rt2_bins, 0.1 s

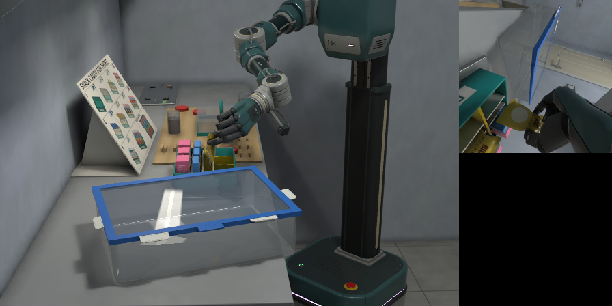R 766 90 144, 65 -64 -42, 70 71 0, 15, tips 16 26 124, 15 68 125, 7 43 73, -10 40 65, -21 39 59. Base. Camera 1830 1192 644, -67 -66 -33, -70 72 -2

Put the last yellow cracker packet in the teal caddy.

0 128 128 127 123 128 128 217 128 128 128 128 128 128 128 128 128 128 128 128 128 128 128 128 128 128
